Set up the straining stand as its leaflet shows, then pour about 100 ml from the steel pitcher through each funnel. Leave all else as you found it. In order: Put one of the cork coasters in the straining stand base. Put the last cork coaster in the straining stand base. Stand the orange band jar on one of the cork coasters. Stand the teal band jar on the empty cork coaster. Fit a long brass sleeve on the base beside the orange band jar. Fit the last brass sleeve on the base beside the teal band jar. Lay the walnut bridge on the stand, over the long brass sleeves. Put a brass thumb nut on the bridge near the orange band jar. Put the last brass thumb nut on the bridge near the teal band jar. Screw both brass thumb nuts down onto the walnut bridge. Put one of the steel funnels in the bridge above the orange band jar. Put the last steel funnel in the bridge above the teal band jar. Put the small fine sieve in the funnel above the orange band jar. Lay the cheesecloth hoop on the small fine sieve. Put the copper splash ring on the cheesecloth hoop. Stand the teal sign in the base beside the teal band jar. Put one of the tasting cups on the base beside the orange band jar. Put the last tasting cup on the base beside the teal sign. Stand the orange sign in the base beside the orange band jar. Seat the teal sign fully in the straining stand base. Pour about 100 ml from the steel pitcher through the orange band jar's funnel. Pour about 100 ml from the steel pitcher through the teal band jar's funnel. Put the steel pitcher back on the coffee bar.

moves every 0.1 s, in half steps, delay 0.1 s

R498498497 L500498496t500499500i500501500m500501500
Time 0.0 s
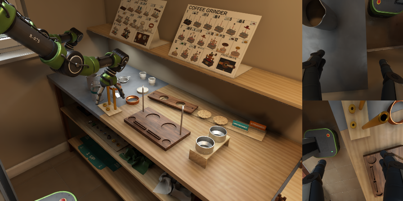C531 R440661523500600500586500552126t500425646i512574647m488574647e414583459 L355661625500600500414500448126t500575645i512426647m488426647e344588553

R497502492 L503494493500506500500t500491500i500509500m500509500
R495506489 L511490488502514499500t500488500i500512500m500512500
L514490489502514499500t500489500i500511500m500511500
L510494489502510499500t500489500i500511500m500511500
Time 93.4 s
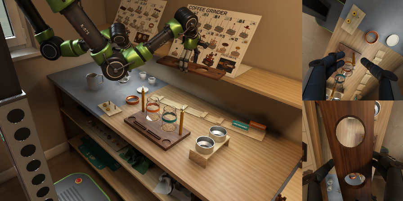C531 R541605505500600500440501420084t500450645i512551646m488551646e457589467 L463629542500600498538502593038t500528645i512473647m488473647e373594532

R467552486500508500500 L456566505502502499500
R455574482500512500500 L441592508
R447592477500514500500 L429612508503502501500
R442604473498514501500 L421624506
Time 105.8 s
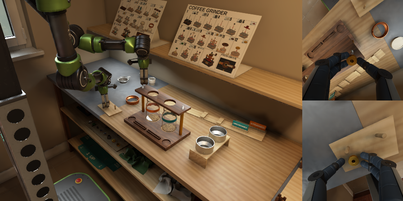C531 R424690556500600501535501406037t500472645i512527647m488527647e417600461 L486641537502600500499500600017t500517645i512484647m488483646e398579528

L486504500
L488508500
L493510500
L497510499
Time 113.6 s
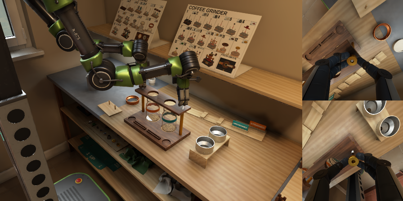C531 R531641484502600501518501402017t500483645i512517646m488517646e447594457 L484646537503600500498500600017t500518645i512484646m488484646e396580528

hold
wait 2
R498498501 L496498500
R501500502
R506500501
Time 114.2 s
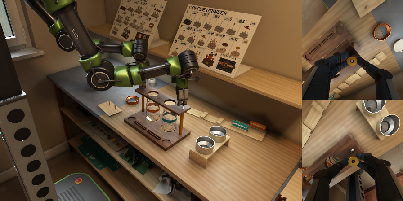C531 R530641484502600501518501402017t500483645i512517647m488517646e447594457 L484646537504600500498500600017t500518645i512484646m488484646e396580528

R506502501501500497500
R508502502
R507502503
R508502502503500498500
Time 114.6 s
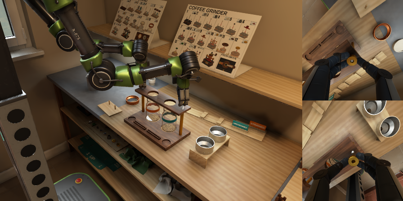C531 R532641484503600501518501402017t500483645i512517647m488517646e448594457 L484646537503600500498500600017t500518645i512484646m488484646e396580528

R507502503
R506504501
R503504501501500497500
R500508500
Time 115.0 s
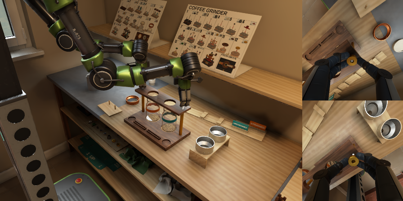C531 R534642485503600503518502402017t500483645i512517647m488517646e449594457 L484646537503600500498500600017t500518645i512484646m488484646e396580528

R498510501
R497510499
R497510499
R497510499
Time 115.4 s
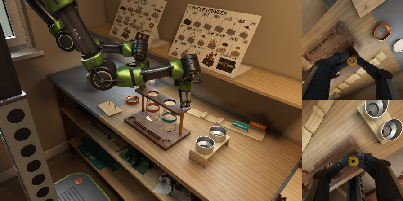C531 R534644485504600503518502402017t500483645i512517647m488517646e449594457 L484646537504600500498500600017t500518645i512484646m488484646e396580528

R497508499
R497508499
R497506499
hold
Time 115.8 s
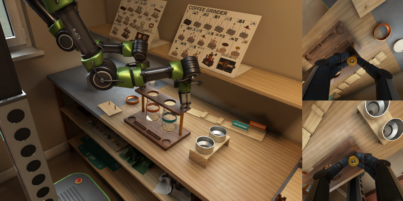C531 R534646485504600503518502402017t500483645i512516647m488517646e449594457 L484646537504600500498500600017t500517645i512484646m488484646e396580528

R498500501
hold
hold
R497498499
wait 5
R498498501498500504500t500511496i500491497m500490497 L497498499500500504500t500489496i500508498m500510496
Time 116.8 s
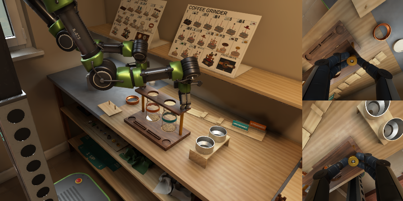C531 R534646485504600503518502402017t500483645i512516646m488516646e449594457 L484646537504600500498500600017t500517645i512484646m488484646e396580528

R499498503494506509500t500512495i500490496m500489496 L500498500501506509500t500488496i500509498m500511496
R501498502497538509500 L500498500501538509500t500488495i500509497
R500498500499574506500 L500498500500576504500
R500498500500602500500t500512496 L499498498500604500500
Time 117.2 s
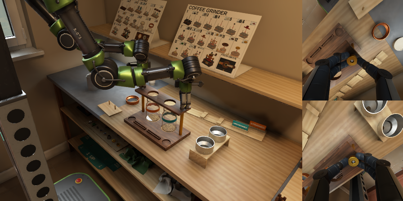C531 R534647485499600500500500400016t500483645i512516646m488516646e448594457 L484646537499600500517500599016t500517645i512484646m488484646e396581528

R500498500500612500500i500491497 L499498498501614497500
R499498498500614500500 L499498498501616497500
R499498498502612499500 L499498498501616497500
R499498498501612497500 L498498497499616498500
